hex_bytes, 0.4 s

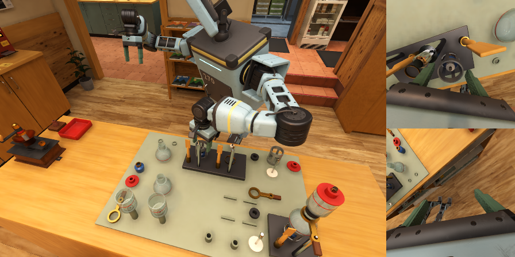R -334 420 1016, -6 95 -30, -79 14 60, 110. L 31 640 581, -2 100 0, -72 -1 70, 74. Base. Camera 750, -1 68 73, 100 1 0

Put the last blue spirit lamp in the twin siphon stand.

80080080080080080000087374745B80080080054E800800800
